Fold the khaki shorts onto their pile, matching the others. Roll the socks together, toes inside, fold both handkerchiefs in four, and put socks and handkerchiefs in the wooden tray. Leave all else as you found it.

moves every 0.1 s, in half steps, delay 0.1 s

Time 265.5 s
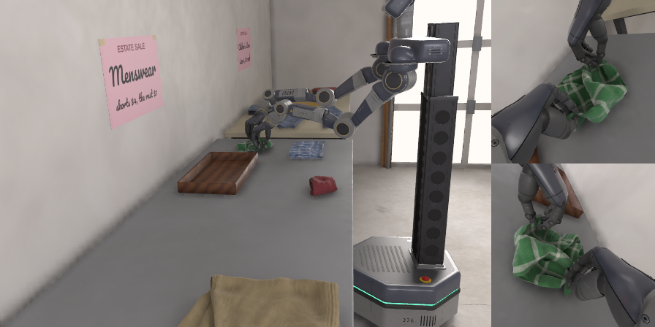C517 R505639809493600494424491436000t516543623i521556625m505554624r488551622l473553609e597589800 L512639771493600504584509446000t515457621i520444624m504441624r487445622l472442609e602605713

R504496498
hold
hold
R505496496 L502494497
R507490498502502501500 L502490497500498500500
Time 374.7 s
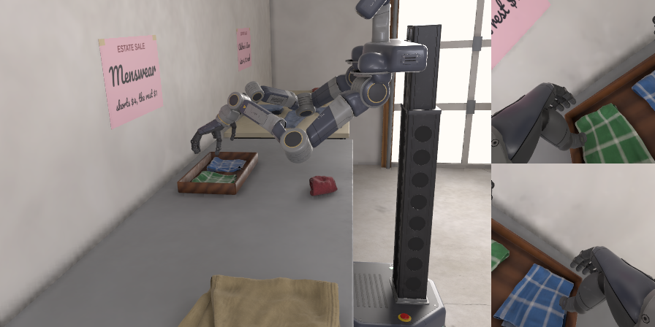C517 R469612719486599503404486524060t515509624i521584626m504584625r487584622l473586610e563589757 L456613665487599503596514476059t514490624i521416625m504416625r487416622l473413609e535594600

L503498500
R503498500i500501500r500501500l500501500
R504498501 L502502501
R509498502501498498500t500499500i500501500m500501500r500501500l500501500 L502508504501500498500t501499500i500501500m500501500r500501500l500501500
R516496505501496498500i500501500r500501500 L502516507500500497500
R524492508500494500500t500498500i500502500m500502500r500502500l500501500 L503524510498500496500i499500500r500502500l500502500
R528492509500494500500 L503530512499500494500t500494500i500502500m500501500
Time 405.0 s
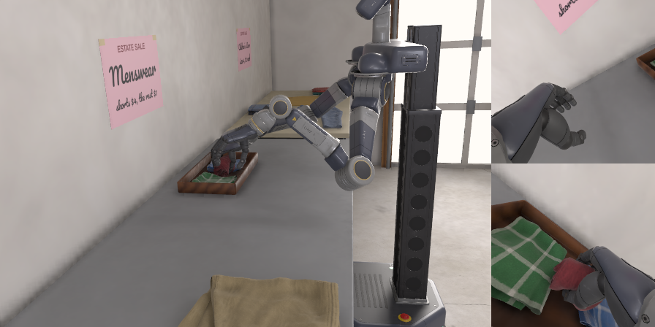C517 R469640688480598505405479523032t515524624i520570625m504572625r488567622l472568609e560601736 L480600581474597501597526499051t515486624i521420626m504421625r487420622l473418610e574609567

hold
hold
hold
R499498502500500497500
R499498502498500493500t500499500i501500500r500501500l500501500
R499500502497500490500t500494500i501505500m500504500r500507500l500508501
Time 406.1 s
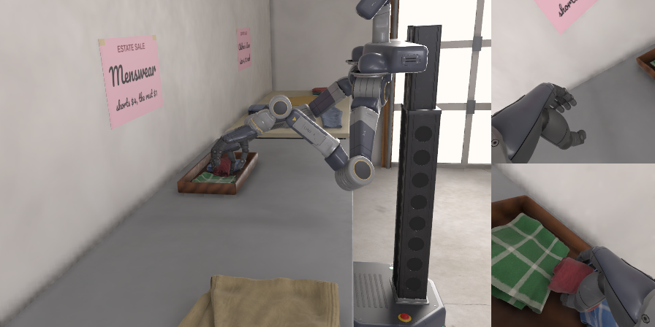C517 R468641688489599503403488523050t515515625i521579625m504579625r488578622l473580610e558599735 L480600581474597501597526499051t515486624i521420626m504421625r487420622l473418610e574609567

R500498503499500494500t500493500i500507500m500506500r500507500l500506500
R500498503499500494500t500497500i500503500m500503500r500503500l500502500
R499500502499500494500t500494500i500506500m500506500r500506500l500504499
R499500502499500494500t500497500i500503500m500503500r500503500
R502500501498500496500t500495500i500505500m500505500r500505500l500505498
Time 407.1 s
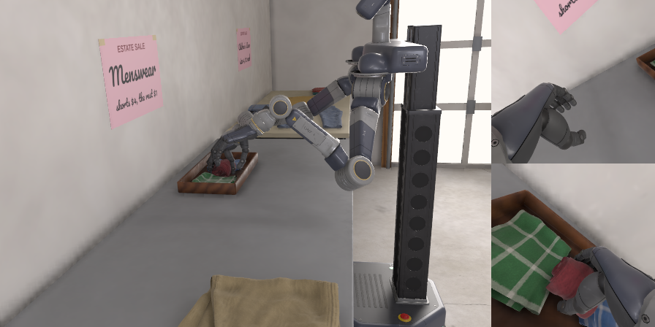C517 R467642688499600500403499524077t515501625i521593625m504593625r488594622l473594607e555596732 L480600581474597501597526499051t515486624i521420626m504421625r487420622l473418610e574609567

Rt500496500i500504500m500504500
Rr500502500
Rm500501500
Rt500498500i500502500m500502500r500503500l500501500
R500498503
Rt500496500i500503500m500504500r500504500l500503499
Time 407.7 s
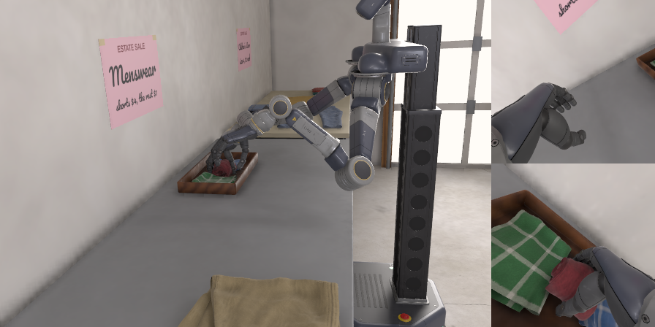C517 R467642688500600500403500523088t515495625i521599625m504598625r487599622l472599605e555595732 L480600581474597501597526499051t515486624i521420626m504421625r487420622l473418610e574609567

hold
hold
hold
Rt500498499i500502499m500503500r500503500l499503498
hold
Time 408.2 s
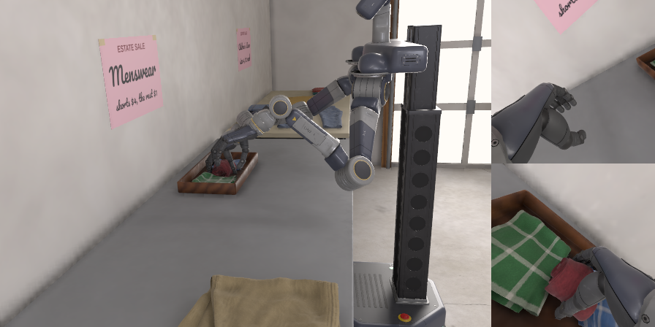C517 R467642688500600500403500523095t515492624i521602625m504602625r487602622l473600605e555595732 L480600581474597501597526499051t515486624i521420626m504421625r487420622l473418610e574609567

hold
Rt500499500
hold
hold
hold
hold
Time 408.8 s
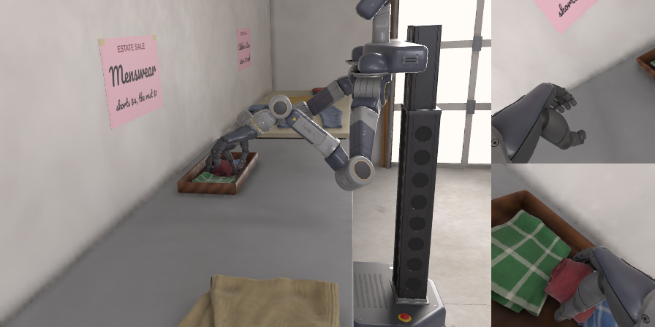C517 R467642688500600500403500523096t515489623i521604624m504604625r487605622l473600605e555595732 L480600581474597501597526499051t515486624i521420626m504421625r487420622l473418610e574609567

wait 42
Rt500499500i500502500m500502500r500501500l499505498
Rt500498500i500503500r500502500
hold
Rl500502499
hold
hold
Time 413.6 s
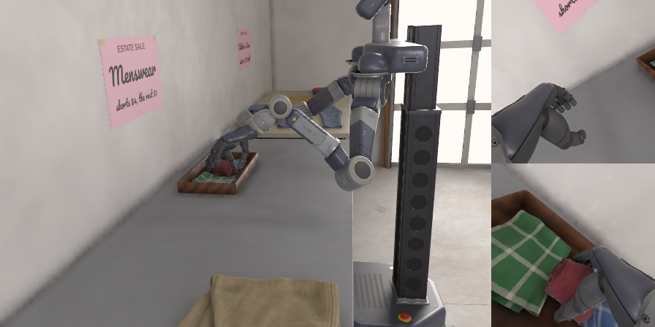C517 R467642688500600500403500523096t515488623i521605625m504606625r487607622l472605602e555595732 L480600581474597501597526499051t515486624i521420626m504421625r487420622l473418610e574609567

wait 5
Rt500497499i500504498m500503499r500502498l500502499
R502498501
Rr500502499
hold
Ri500504498
Rt500498499i500507497m500502499r500502499l500503498
hold
Rm500502499
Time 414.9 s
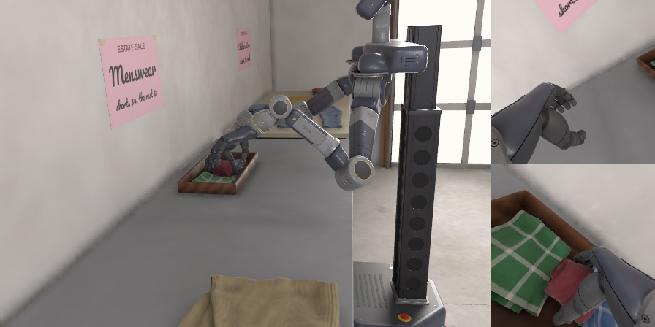C517 R467641688500600500403500523096t515484621i521605624m504610624r487610620l472607600e555595732 L480600581474597501597526499051t515486624i521420626m504421625r487420622l473418610e574609567

Rt500499499m500501499
hold
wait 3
R502492501i500505497r500501499
R503482502t500498499i500507496m500502499r500502499l500501499
R504470501
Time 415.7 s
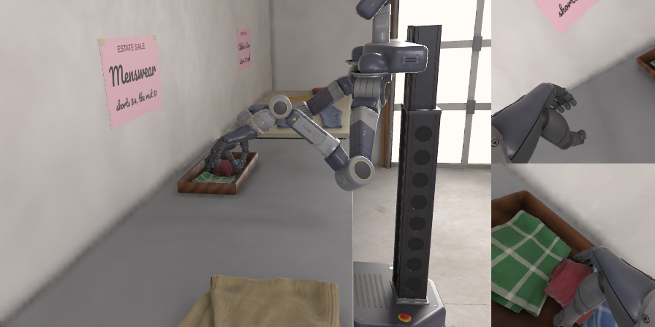C517 R467641688500600500403500524096t515483620i521608623m504611623r487612619l472609599e555595732 L480600581474597501597526499051t515486624i521420626m504421625r487420622l473418610e574609567

R504458501t500497498m500502498r500502498l500503498e489480504
R504448501t500498499i500504497e488476506
R506442502i500504497e488478506
R510440503500500503500i500504497m500501500
R514440505501500506500i500504497
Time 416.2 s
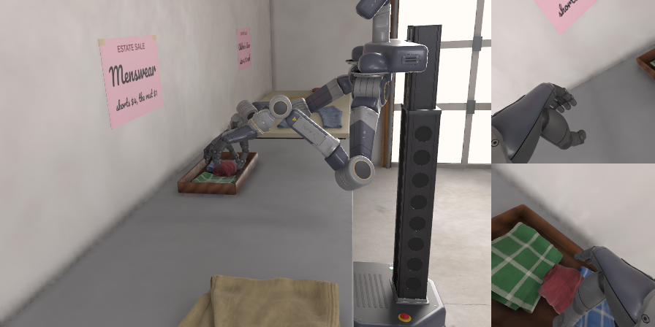C517 R468629688499600500403499523096t515480618i521610622m504614620r487614617l472612597e553591734 L480600581474597501597526499051t515486624i521420626m504421625r487420622l473418610e574609567

R520442507501500506500i500504497
R524444508501500506500
R528448513502500504500
R531452515502498504500
R536456519i501504497e509494529
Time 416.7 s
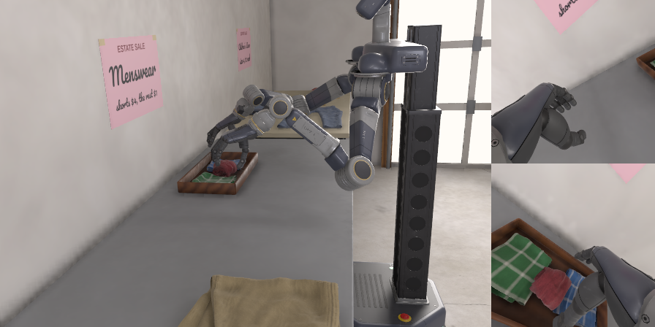C517 R473614690494600501403494524096t515480619i521610622m504615621r487614617l472612597e553589738 L480600581474597501597526499051t515486624i521420626m504421625r487420622l473418610e574609567

R541460522500498503500i501504497e509494532
R541462525500498503500
R541466528500498503500i500504497
R543470529500498503500i500504497
R546474532500498503500i500504497
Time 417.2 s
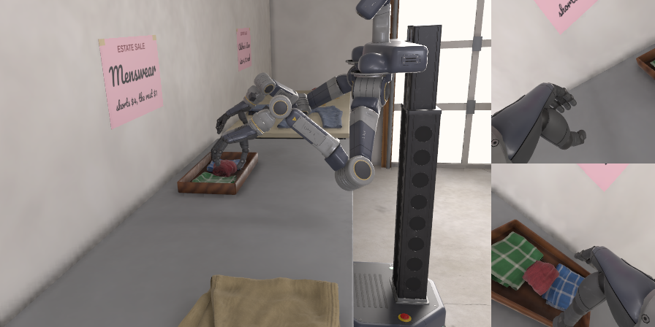C517 R484602697490599502403490521096t515480619i521611622m504615621r487614617l472612597e558589748 L480600581474597501597526499051t515486624i521420626m504421625r487420622l473418610e574609567

R547476534500498503500i500504497
R547480534500498503500i500504497
R547482534502498501500i500504497
R547486534502498501500i500504497e527506530
R543490532i500504497e527506527
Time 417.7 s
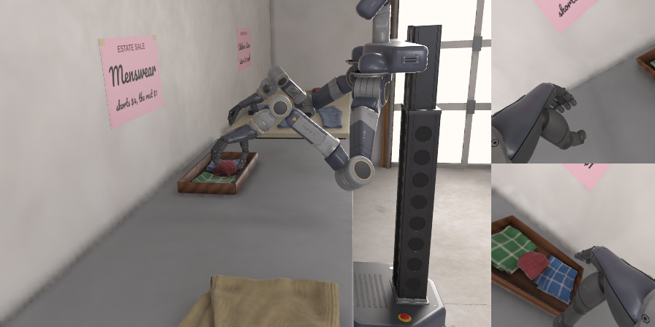C517 R497596706487599503403487519096t515480619i521611622m504615621r487614617l472612597e565592757 L480600581474597501597526499051t515486624i521420626m504421625r487420622l473418610e574609567

R538492526500498500500e525508523
R527496520i501504497
R516498512500500500500i501504497
R508498506i500504497
Ri500504497
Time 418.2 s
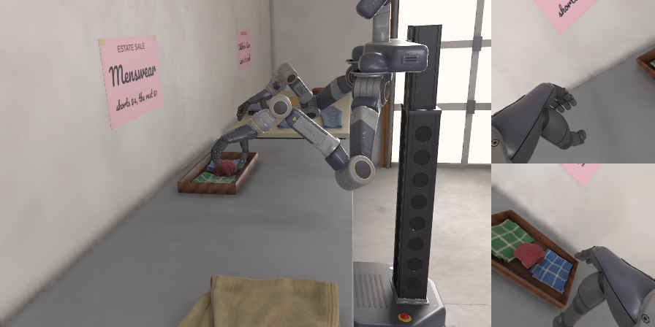C517 R504595712487599503403486518096t515480619i521611622m504615621r487614617l472612597e569593760 L480600581474597501597526499051t515486624i521420626m504421625r487420622l473418610e574609567

Ri500504497
Ri500504497
Ri500504497
Ri500504497
Ri501504497
Ri501504497
Ri501504497
Ri500503497
Ri500503497
R503500500i500504497
Ri500504497
Ri500504497
Ri500504497
Ri500504497
Ri500504497
Ri500504497
Ri501504497
Ri501504497
Ri500504497
Ri500504497
Ri500504497
Ri500504497
Ri500504497
Ri500503497
Ri501503497
hold
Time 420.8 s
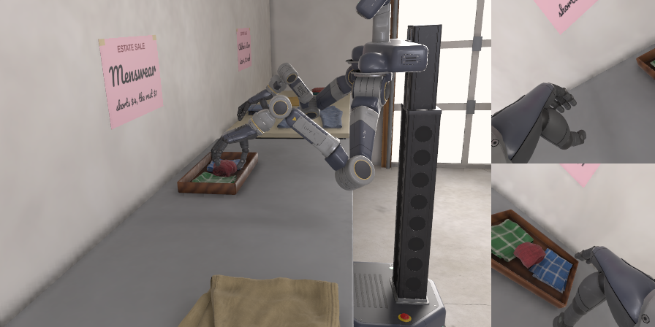C517 R504595712487599503403486518096t515480619i520611622m504615621r487614617l472612597e569593761 L480600581474597501597526499051t515486624i521420626m504421625r487420622l473418610e574609567

hold
Ri500501499
hold
hold
hold
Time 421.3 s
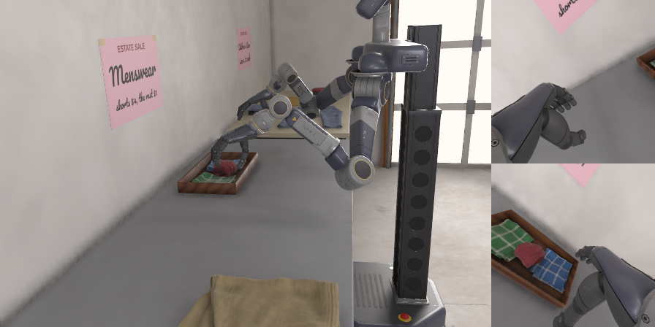C517 R504595712487599503403486518096t515480619i521614619m504615621r487614617l472612597e569593761 L480600581474597501597526499051t515486624i521420626m504421625r487420622l473418610e574609567

hold
hold
hold
hold
hold
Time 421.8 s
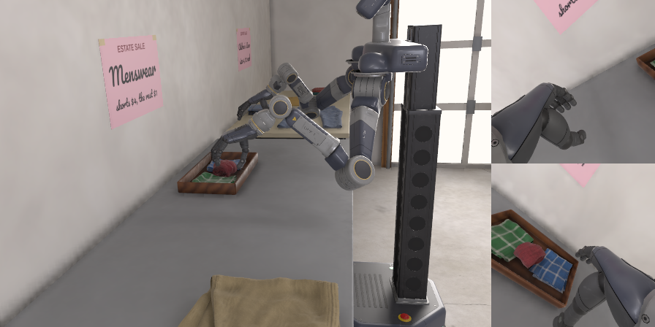C517 R504595712487599503403486518096t515480619i521614619m504615621r487614617l472612597e569593761 L480600581474597501597526499051t515486624i521420626m504421625r487420622l473418610e574609567

done
